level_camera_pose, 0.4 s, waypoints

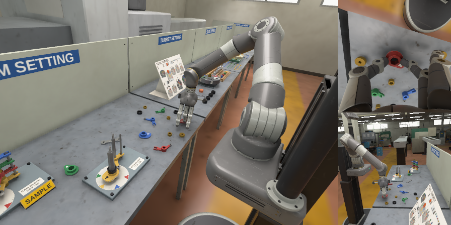R 156 589 979, -1 100 -3, -28 -4 -96, 30, tips 0 -28 175, 30 104 173, 0 25 177, -30 97 175. Base. Camera 1482, 4 50 87, 100 -9 0
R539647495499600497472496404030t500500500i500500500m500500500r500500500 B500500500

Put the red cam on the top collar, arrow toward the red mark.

R529640481498600497433496426016t500518494i500505497m500475491r500498501
